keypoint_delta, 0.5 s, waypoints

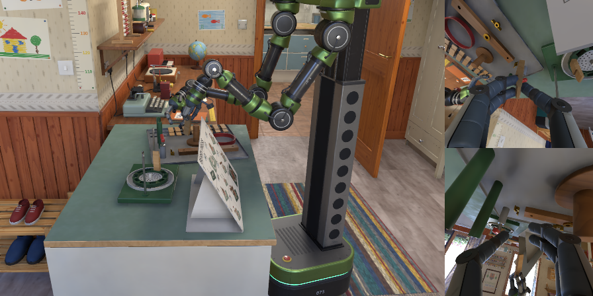R -213 668 1859, 1 64 -76, 91 31 27, 31, tips 0 -25 145, 12 24 146, -12 24 147. L -131 548 1604, -27 87 41, -53 22 -82, 3, tips 0 10 144, 12 -9 146, -12 -10 146. Base. Camera 790, 1 39 92, 100 -2 0

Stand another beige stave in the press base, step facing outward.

R461499549488591628501567631t500500500i500499500m500500500 L403555419546520462551528446t500477486i500522489m500521489 B500500500
